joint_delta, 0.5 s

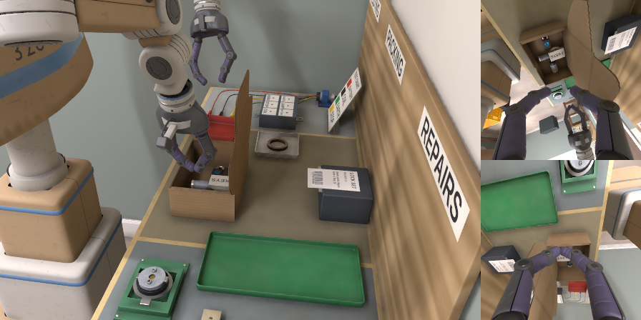R joints 107 18 -111 101 -59 8 5, 404 -98 997, 9 20 -98, -98 17 -5, 0, tips 0 -8 146, 0 5 147. L joints 90 48 -77 117 -71 6 -31, 390 162 1064, 15 -48 -86, 95 -17 26, 30, tips 0 23 146, 0 -24 146. Torso joints 567. Base. Camera 585 -768 1463, -11 83 -55, 99 14 1

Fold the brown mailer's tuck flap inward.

R396672466392757604008500t500502499i500496498 L676308357254525599592485t500491500i500508500 B500500500
